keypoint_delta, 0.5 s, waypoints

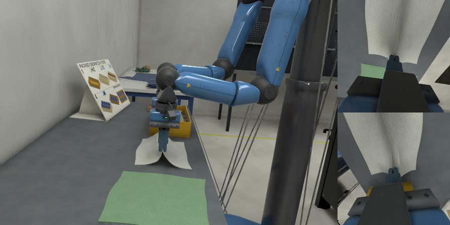R 0 334 1039, 0 100 0, -100 0 -3, 2. L 5 334 851, 0 100 0, 100 0 3, 3. Base. Camera 1193, 2 25 97, 100 -7 0

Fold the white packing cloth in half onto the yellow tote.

R499465499493501501502500501 L500465501492501499501500499 B500500500
